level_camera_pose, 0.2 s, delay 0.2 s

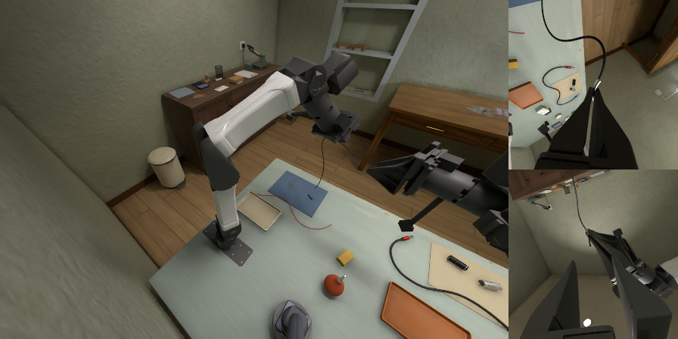R 307 315 316, -54 10 84, -84 -4 -54, 45. L 235 313 446, 68 73 7, 60 -60 52, 6. Camera 648, 0 71 71, 100 0 0
R577579329446510584416496446045 L559578361568573507560440552006

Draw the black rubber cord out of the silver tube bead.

R576576330446505584416499446045 L560578361569572507559439552000
